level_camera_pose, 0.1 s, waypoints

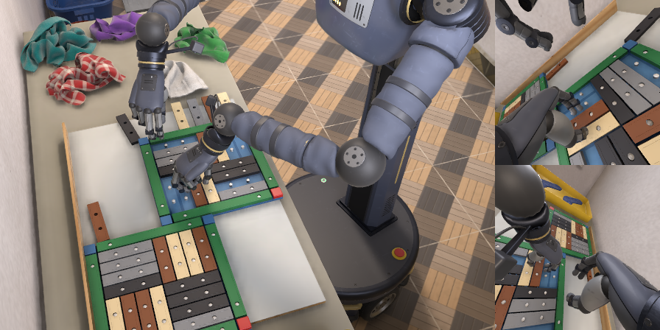R -206 893 942, 0 100 0, -10 0 -99, 36, tips 15 21 124, 24 72 126, 6 73 125, -10 40 66, -21 39 60. L -127 1026 883, 8 100 4, 95 -9 28, 33, tips 15 -24 124, 24 -71 126, 6 -71 125, -10 -43 56, -22 -41 51. Base. Camera 1810, 0 74 68, 100 0 0
R449723485500600500490500401036t500500500i500500500m500500500r500500500l500500500 L468756471508600504595491528033t500500500i500500500m500500500r500500500l500500500 B500500500

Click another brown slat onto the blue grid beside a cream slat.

R449723485500600500490500400036i500501500m500501500r500501499 L473757472511599504595488528037t500502500i500499500m500498500r500500507l500501506
